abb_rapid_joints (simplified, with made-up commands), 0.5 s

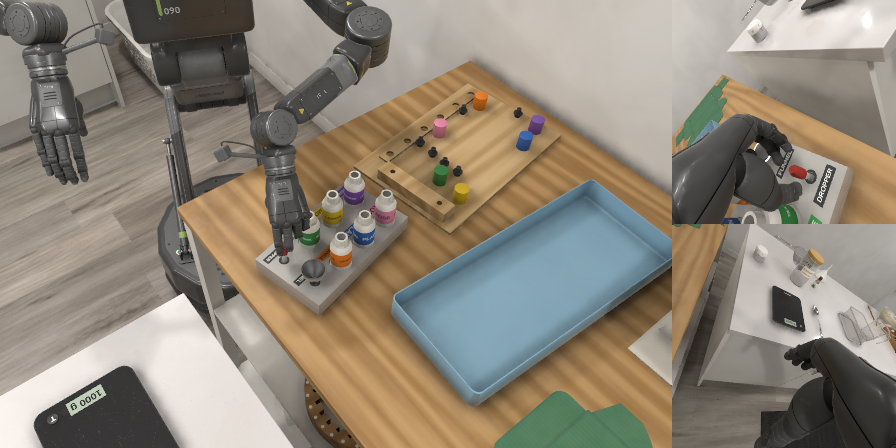R joints 120 51 -105 106 -102 71 -122, 518 -221 316, 0 0 -100, 100 0 0, 96, tips 15 -12 123, 21 106 124, 4 106 125, -13 107 122, -28 104 102. L joints 82 27 -91 80 47 -62 64, 624 109 112, 4 1 -100, -100 1 -4, 33, tips 15 -21 125, 23 -75 127, 6 -62 121, -10 -40 65, -21 -40 59. Torso joints 313. Base. Camera 1396 43 1081, -62 14 -77, 22 98 0
T_ROB_R: MoveAbsJ [119.6,51.0,-104.6,105.8,-101.8,71.0,-122.4], v10, fine, tool0;
T_ROB_R: g_MoveTo 96.0;
T_ROB_R: Set_thumb [15.0,-12.0,123.1];
T_ROB_R: Set_index [21.1,105.6,124.2];
T_ROB_R: Set_middle [4.0,106.3,125.3];
T_ROB_R: Set_ring [-12.5,106.7,121.6];
T_ROB_R: Set_little [-28.1,104.4,102.2];
T_ROB_L: MoveAbsJ [81.9,26.7,-90.9,79.6,47.2,-62.4,63.6], v10, fine, tool0;
T_ROB_L: g_MoveTo 32.7;
T_ROB_L: Set_thumb [15.0,-20.8,125.3];
T_ROB_L: Set_index [23.3,-74.9,126.9];
T_ROB_L: Set_middle [6.1,-62.2,121.4];
T_ROB_L: Set_ring [-9.7,-40.1,64.9];
T_ROB_L: Set_little [-21.4,-39.5,58.9];
Set_torso [312.9];
Set_base [0.0,0.0,0.0];

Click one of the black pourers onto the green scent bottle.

T_ROB_L: g_MoveTo 70.8;
T_ROB_L: Set_thumb [15.0,12.4,123.4];
T_ROB_L: Set_index [14.9,-105.3,123.8];
T_ROB_L: Set_middle [5.8,-42.2,75.9];
T_ROB_L: Set_ring [-9.7,-40.1,65.9];
T_ROB_L: Set_little [-21.4,-39.5,59.9];
